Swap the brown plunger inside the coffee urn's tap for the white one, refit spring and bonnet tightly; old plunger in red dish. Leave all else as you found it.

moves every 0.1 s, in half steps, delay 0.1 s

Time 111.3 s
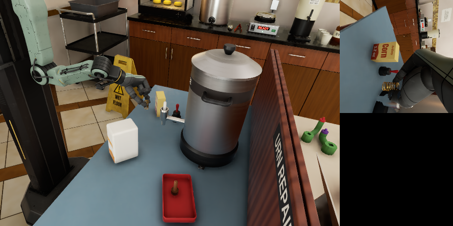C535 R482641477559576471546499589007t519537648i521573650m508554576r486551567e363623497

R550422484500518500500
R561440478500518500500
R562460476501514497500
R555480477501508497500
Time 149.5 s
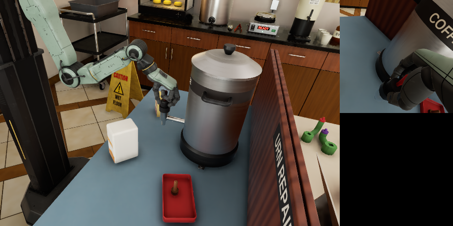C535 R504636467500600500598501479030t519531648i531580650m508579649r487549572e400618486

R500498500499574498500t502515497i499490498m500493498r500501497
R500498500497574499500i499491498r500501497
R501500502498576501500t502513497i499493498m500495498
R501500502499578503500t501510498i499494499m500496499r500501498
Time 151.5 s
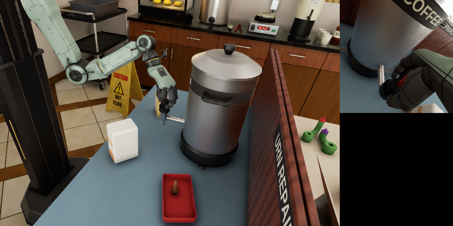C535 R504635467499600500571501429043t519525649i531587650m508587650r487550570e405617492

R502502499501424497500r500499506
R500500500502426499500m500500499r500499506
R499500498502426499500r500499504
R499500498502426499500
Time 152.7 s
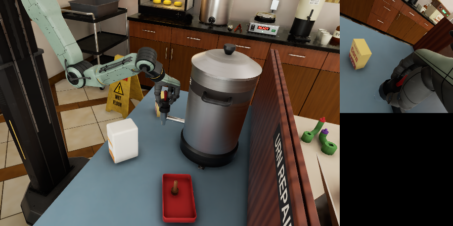C535 R504636466500600500577500564033t520529649i531581650m508582649r487549580e412612475

R498500501500578500500t503535488i498483495m500486494r500500496
R499500503499580498500t504530490i498484495m500488495
R501500502499578498500t505528492i498484496m500488496r500500497
R503498501500576500500t505524493i497486497m499489497r500500497
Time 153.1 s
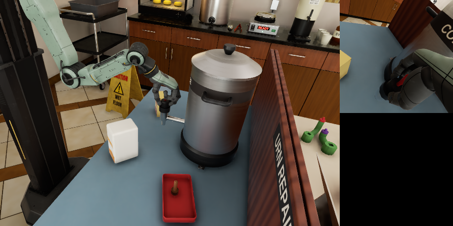C535 R503636467500600500599500513029t518532648i531580650m508581649r487549576e403617482

R503500501500574500500t504520494i498488497m499492497r500500497
R502500499498574501500t504516496i498491498m500494498r500501497
R500500500498574501500t504512498i499493499m500497499r500501497
R500500500498576501500t503509498i499495498m500498499r500501497
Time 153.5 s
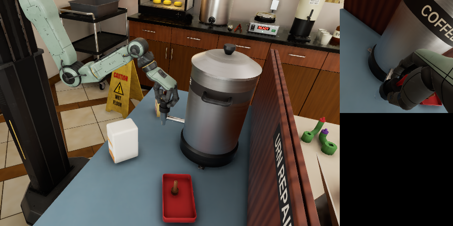C535 R504636467500600501590501457030t519531648i531580650m508580649r487549572e399618488

R500500500498576501500t503507499i499495499m500499500r500501497
R502500499498578501500t502505499i499496499m500499500
R503500501498580501500t502507499i499495499r500501499
R501500502498578501500t502510498i499494499m500498499
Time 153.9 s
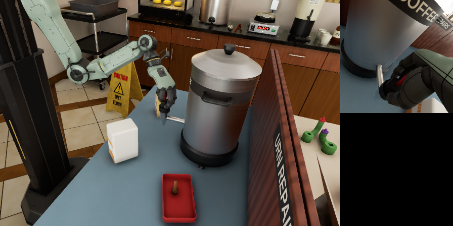C535 R504636467500600500551500414031t520530649i531580650m508581650r487551569e405616492

R500500500498550501500r500501499
R502500499501516502500m500497499
hold
hold
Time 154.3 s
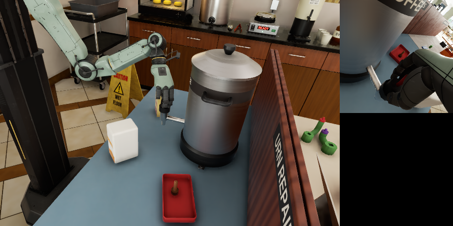C535 R504636467500600500523500403031t519530649i531580650m508581649r487552568e413613495

Rt502507499i499496499m500498500
R500500500500502500500t500502500i500499500m500499500
R500500500500500500500t499500500i500501500m500501500
R500500500500492500500t500499500
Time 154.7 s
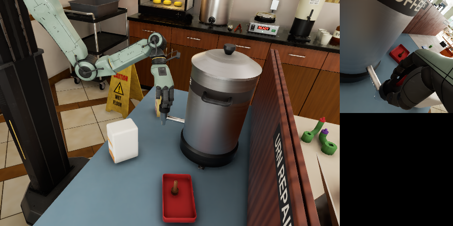C535 R504636467500600500523500403032t519529649i531580651m508581650r487552568e414613495

R500500500500464500500i500501500m500501500
R500502500500434500500t500499500i500501500m500502500
R497500499500422500500t500497500i500503500m500503500
R497500499500422500500t500495500i500507500m500506500r500499503
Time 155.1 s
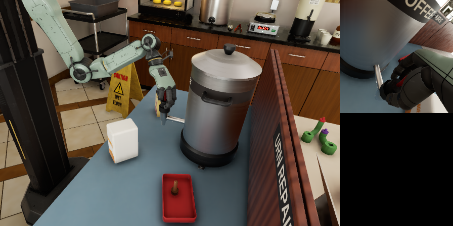C535 R504636467500600500554500416035t519528649i531582651m508583650r487552568e408615493

R499500498500424500500t500497500i500506500m500504500r500499506
R500500500500424500500i500503499r500499506
R500500500501426497500r500499507
R499500498502426499500r500499506
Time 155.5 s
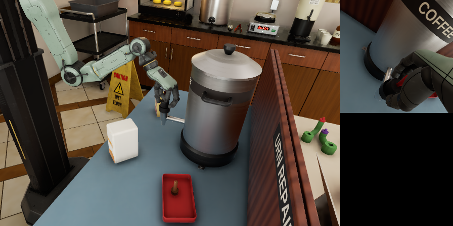C535 R504636467499600499592501460044t519524649i531588650m508587650r487550574e400618489

R499500498502426499500r500498505
R499500498502426499500m501500500
R500500500502424499500
R502498499502422499500
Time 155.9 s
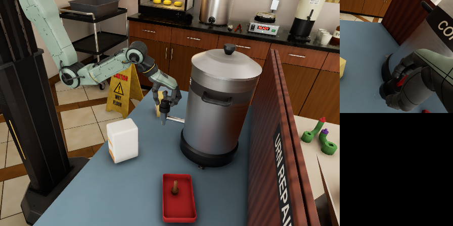C535 R504636467500600499599500516044t519524649i531588650m508587650r487548580e401617483

R500500500501422502500
R499500498501418502500t500505499i499497500m500497500
R499500498501412502500t500508499i499494500m500493500
R500498500503422501500t500511500i500491500m500490500
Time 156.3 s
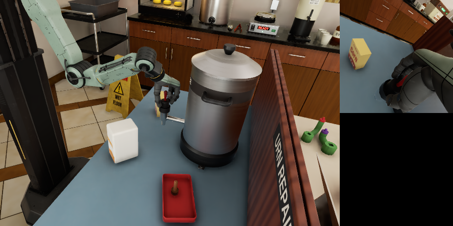C535 R504636467500600499571501570040t519527649i531586650m509586650r487548580e411612475

R500498500503454501500t500503500i500491500m500495500
Rt500501500i500501500m500499500
R500500500t501517495i499494498m499492497r500501498
R500500500500500500500t503532489i498487496m499485494r500500496
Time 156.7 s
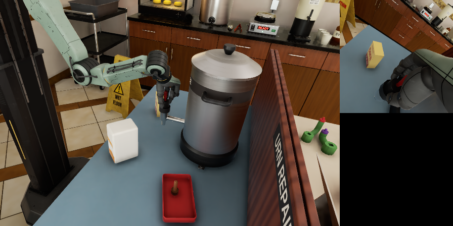C535 R504636467500600500548500588033t520529649i531581650m509581650r487548580e420607471

R500500500t503535487i498484495m499484493
Rt503536487i498482495m499481493r500500496
R501498502500510500500t504539485i497480494m499480492r500500497
R501498502500538500500r500500497
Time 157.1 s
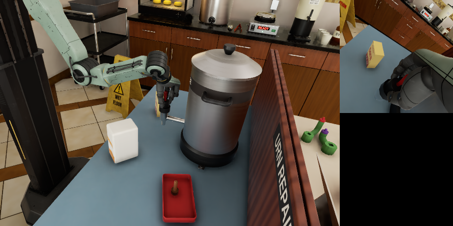C535 R504636466500600500548500587028t520532648i531580649m508580650r487548575e420606471

R500500500498562501500r500501497
R500500500500572500500t503540484r500501497
R500500500499572498500
R500500500499572498500i498481494r500501497
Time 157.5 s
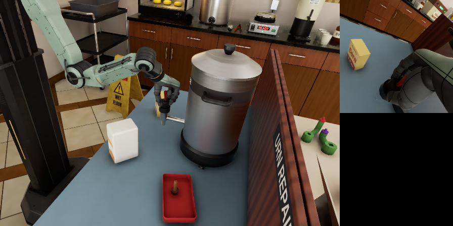C535 R504636467500600500583500556028t521532648i530580650m507579650r487549571e411612475

R501500502500572500500
R501500502500572500500t503538485i498482494
R502500499500570500500t503536487i497484495m500482493r500502498
R502500499498558501500t505537486i497483495m500481492
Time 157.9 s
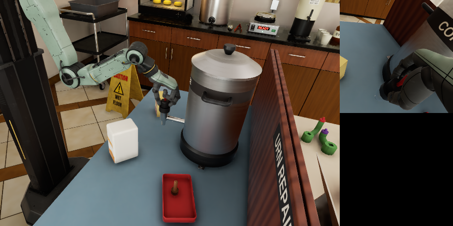C535 R504636467500600501600500505028t518532648i531579649m508580650r487550568e402617483

R502500499498548501500i497484495
R501500497500546500500t508536487m499481492
R500500496500546500500t511535487i497486495m498481492
R500500496498548501500t513535488i497487496
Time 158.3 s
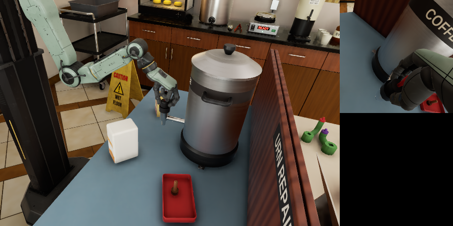C535 R504636467500600501595500468028t511532648i531577649m510582650r487552567e399618487

R499500494498544501500t516534488
R499500494500532500500t518534488
R497498495501522502500
R497498495499518503500t521533489
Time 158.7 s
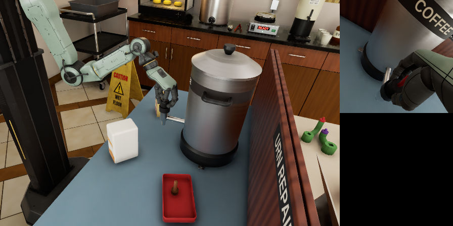C535 R504636467501600500583499445026t509533647i531577649m509581650r487552567e400618490

R497500495499518503500
R499500498500496500500t523533489i497489496
hold
Rt524533488
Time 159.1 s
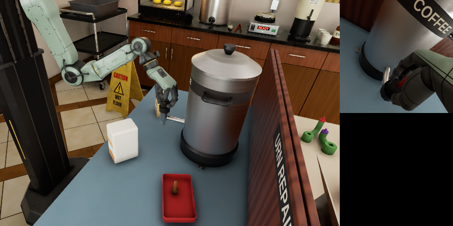C535 R504636467501600500583499444027t510533647i532577649m509581650r487552567e400618490

hold
hold
R499500498500516500500t522535487i496487496m498480492
R499500498500526500500
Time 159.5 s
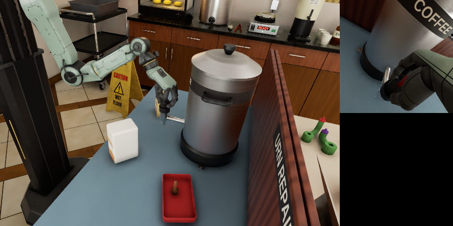C535 R504636467501600500582499443027t512533648i532577649m509581650r487552567e400618490

R499500498501520502500t523536487m498479491
hold
hold
Rt516527492i498491497m499484494
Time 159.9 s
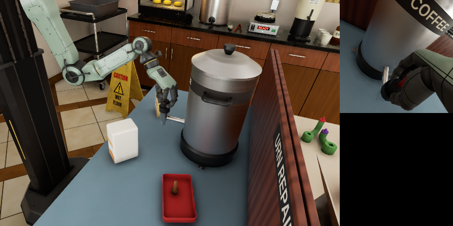C535 R504636468501600500577499437027t512533648i531577649m508582650r487552567e401618491

R498500496t507509498i499497499m500494498
Rt500499500i500501500m501500500
Rm500501500
Rt501500500i499501500
Rt501500500i499501500m499501500
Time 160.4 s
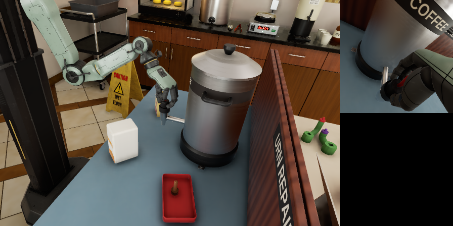C535 R504636467501600500577499436031t511530648i532578649m508583651r487552567e401618491

Rt501498500i499502500m500503500
Rt504493500i500507500m500506500r500498504
Rt506490500i500512500m500508499r500497507
Rt506493500i500511500r500497509
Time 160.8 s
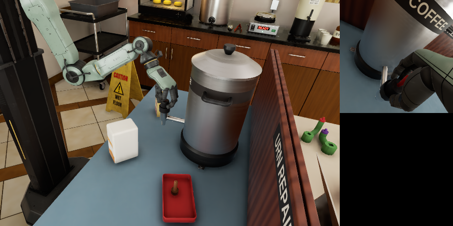C535 R504636467501600500576500435038t513527648i531582649m508586651r487552568e401618491

Ri500504500m500502499r500499507
Rt502500501r500500505
R500496500499498498500r500500503
R497484499497490495500
